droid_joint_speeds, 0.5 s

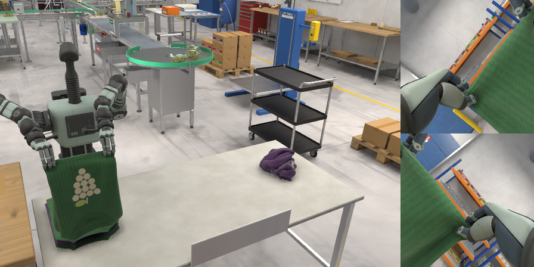R joints 144 33 39 85 20 6 -42, 691 -218 1245, 59 9 -80, 79 14 59, 2, tips 17 28 105, 17 43 106, 4 41 107, -11 38 103. L joints 141 -4 39 71 27 6 -13, 697 -18 1245, 59 -10 -80, -79 16 -60, 3, tips 11 -26 105, 18 -42 105, 4 -42 107, -11 -40 103. Torso joints 737. Base. Camera 1935 -317 1925, -78 45 -43, 49 87 2

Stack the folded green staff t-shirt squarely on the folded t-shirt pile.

[-0.29, -0.02, -0.06, -0.06, -0.34, 0.30, -0.09, 1.00, 0.000, 0.000, 0.000, 0.000, 0.000, 0.000, 0.000, 0.000, 0.000, 0.000, 0.000, 0.000, -0.27, -0.04, -0.13, -0.08, -0.19, 0.33, -0.04, 1.00, 0.000, 0.000, 0.000, 0.000, 0.000, 0.000, 0.000, 0.000, 0.000, 0.000, 0.000, 0.000, 0.000, 0.000, 0.000, 0.000]
